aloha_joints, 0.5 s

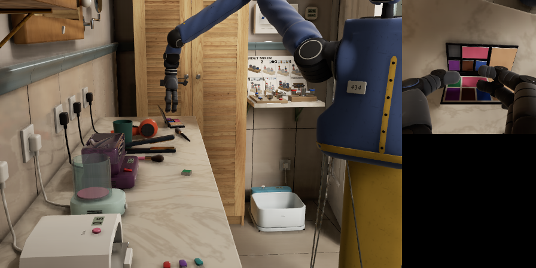R joints 39 137 -86 100 -44 29 18, 63 -982 59, 7 -1 -100, 64 77 4, 31, tips 0 -28 159, 15 26 160, -15 25 160. Torso joints 591. Base. Camera 1595 424 441, -76 -60 -23, -62 79 0
[0.673, 2.392, -1.493, 1.753, -0.770, 0.505, 0.315, 0.20, 0.000, -0.028, 0.159, 0.015, 0.026, 0.160, -0.015, 0.025, 0.160, 0.591, 0.000, 0.000, 0.000]

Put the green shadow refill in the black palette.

[0.639, 2.442, -1.252, 1.977, -0.880, 0.464, 0.610, 0.20, 0.000, -0.028, 0.159, 0.015, 0.025, 0.160, -0.015, 0.025, 0.160, 0.591, 0.000, 0.000, 0.000]
